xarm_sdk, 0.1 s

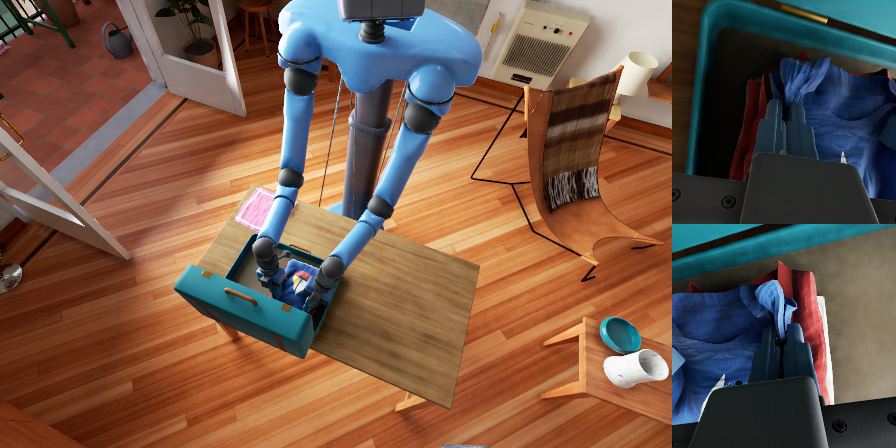R 652 -63 65, 27 25 -93, 0 -97 -26, 7. L 650 64 68, 41 -24 -88, 0 -97 26, 5. Base. Camera 1012 271 1310, -50 -17 -85, -39 92 4
right.set_servo_cartesian([652.2, -62.5, 65.4, -164.5, -15.3, -4.1])
right.set_gripper_position(62)
left.set_servo_cartesian([650.4, 64.5, 67.9, 163.5, -23.3, 6.6])
left.set_gripper_position(45)
base.move(0.0, 0.0, 0.0)

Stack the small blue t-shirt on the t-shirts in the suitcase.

right.set_servo_cartesian([651.4, -64.3, 58.6, -164.8, -13.8, -3.6])
right.set_gripper_position(202)
left.set_servo_cartesian([648.9, 65.9, 64.8, 163.4, -23.3, 6.6])
left.set_gripper_position(181)
base.move(0.0, -0.1, 0.0)
